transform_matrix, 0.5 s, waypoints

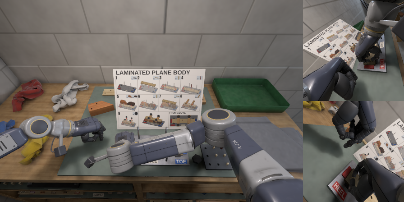R 400 117 42, 7 -8 -99, 96 26 4, 0, tips 19 35 106, 20 53 108, 7 45 62, -10 43 56, -22 42 51. L 424 218 94, 6 -16 -99, -60 78 -16, 0, tips 21 -44 80, 17 -47 124, 6 -43 74, -10 -41 66, -22 -39 60. Base. Head 0 46. Camera 114 2 645, 69 0 -72, 0 -100 0
right matrix: -0.260 0.963 0.066 0.400 0.961 0.264 -0.079 0.117 -0.094 0.043 -0.995 0.042; gripper: 0.000; thumb: 0.019 0.035 0.106; index: 0.020 0.053 0.108; middle: 0.007 0.045 0.062; ring: -0.010 0.043 0.056; little: -0.022 0.042 0.051
left matrix: -0.797 -0.602 0.056 0.424 -0.602 0.782 -0.162 0.218 0.053 -0.162 -0.985 0.094; gripper: 0.000; thumb: 0.021 -0.044 0.080; index: 0.017 -0.047 0.124; middle: 0.006 -0.043 0.074; ring: -0.010 -0.041 0.066; little: -0.022 -0.039 0.060
base: 0.000 0.000 0.000
head: -0.001 0.802

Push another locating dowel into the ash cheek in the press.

right matrix: -0.259 0.963 0.067 0.401 0.961 0.264 -0.079 0.117 -0.094 0.044 -0.995 0.043; gripper: 0.009; thumb: 0.018 0.027 0.107; index: 0.018 0.062 0.108; middle: 0.007 0.044 0.064; ring: -0.010 0.042 0.057; little: -0.022 0.042 0.052
left matrix: -0.797 -0.601 0.056 0.423 -0.602 0.782 -0.160 0.218 0.052 -0.161 -0.986 0.094; thumb: 0.021 -0.045 0.081; index: 0.017 -0.048 0.125; middle: 0.007 -0.043 0.075; ring: -0.010 -0.040 0.066
